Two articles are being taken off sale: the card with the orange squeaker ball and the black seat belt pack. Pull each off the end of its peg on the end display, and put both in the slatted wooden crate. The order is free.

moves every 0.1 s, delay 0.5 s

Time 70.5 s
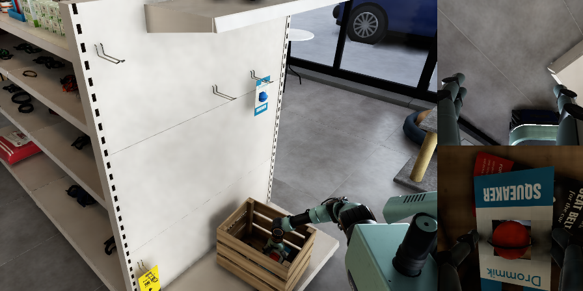C532 R574858538500600501421500561082t500446646i512546646m488544646e632750515 L474796329500600500498500600126t500575645i512426647m488426647e553747331

R500505499
R500505500
R501505500
R501498500i500495502
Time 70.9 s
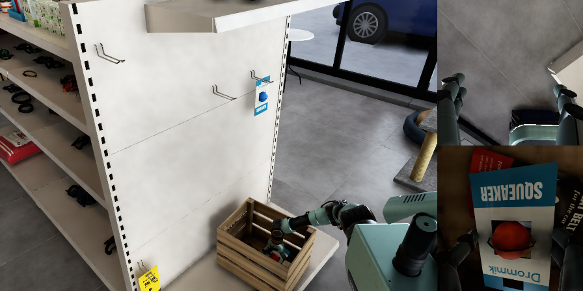C532 R574861538500600501421500561082t500446646i512545646m488545646e631753513 L474796329500600500498500600126t500575645i512426647m488426647e553747331

hold
hold
hold
hold
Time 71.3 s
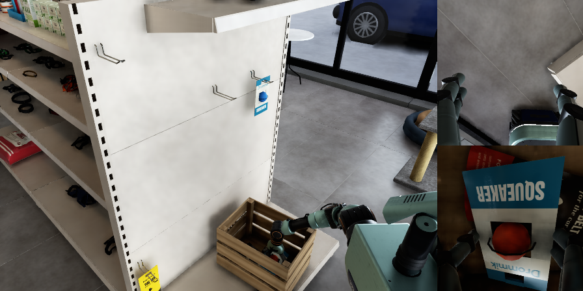C532 R574863538500600501421499561081t500447646i512544646m488545646e630755511 L474796329500600500498500600126t500575645i512426647m488426647e553747331

hold
Rt500512500i500494500m500494500
R501500500t500505500i500497500m500497500
Rt500499500i500501500m500501500
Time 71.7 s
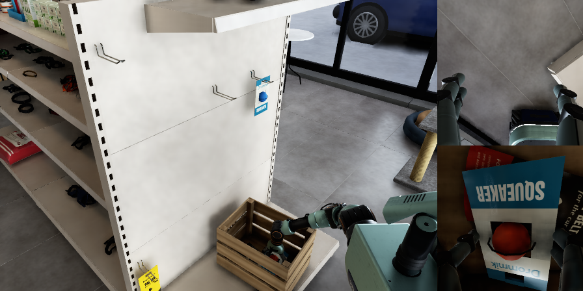C532 R574863538500600501421499561081t500447646i512545647m488545646e630755512 L474796329500600500498500600126t500575645i512426647m488426647e553747331

Rt500498500i500502500m500502500
Rt500497500i500504500m500503500
Rt500497500i500505500m500504500
Rt500492499i500514500m500512500
Rt500491500i500519500m500516501
Rt500494500i500520499
Ri500509499
Ri500501500
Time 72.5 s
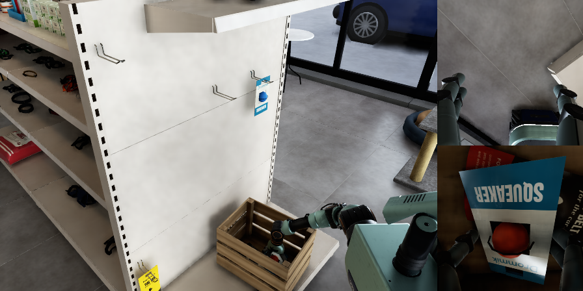C532 R574863538500600501421499561086t500443645i512546646m488547646e631755511 L474796329500600500498500600126t500575645i512426647m488426647e553747331

Ri500496500
hold
hold
R496486500500500497500t500498500i500502500m500502500
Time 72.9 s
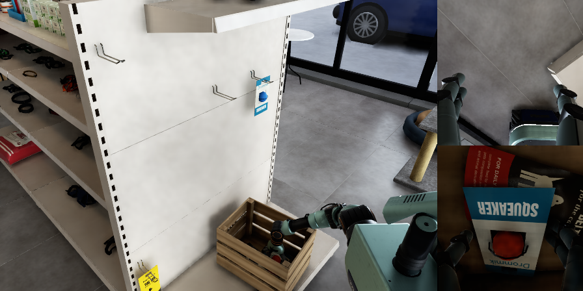C532 R574863538500600501421499561113t500435645i512566646m488563647e630755511 L474796329500600500498500600126t500575645i512426647m488426647e553747331

R492473500500500493500t500493501i500508501m500509500
R489463500500500489500m500509500
R488457499499500488500t500495501i500508500m500507500
R486451500499500488500t500496500
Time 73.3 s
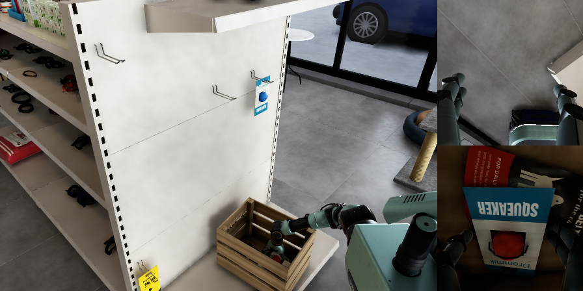C532 R574863538500600501421500561112t500435645i512563646m488564647e630755511 L474796329500600500498500600126t500575645i512426647m488426647e553747331

R486449500500500488500
R486448499500500489500
R487449499500500490500
R487449500500500491500
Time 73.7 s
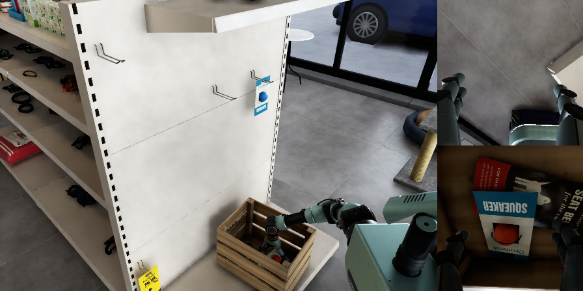C532 R571852538512599501422509561126t500428646i512571647m488573647e628751515 L474796329500600500498500600126t500575645i512426647m488426647e553747331

R487448500499501492500
R488448500499501494500
R489449500500500495500
R491452499
